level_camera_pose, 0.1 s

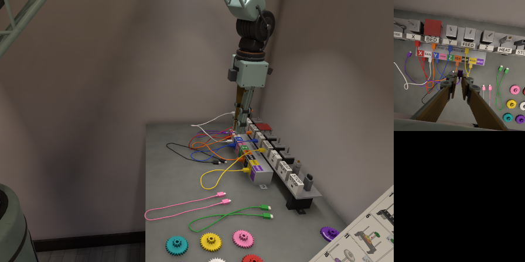R 181 392 829, 1 100 2, 18 2 -98, 15. Base. Camera 573, 3 45 89, 100 -8 0
R545598457501600502518502402015 B500500500

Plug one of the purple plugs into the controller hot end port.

R547602444501600500517500401000
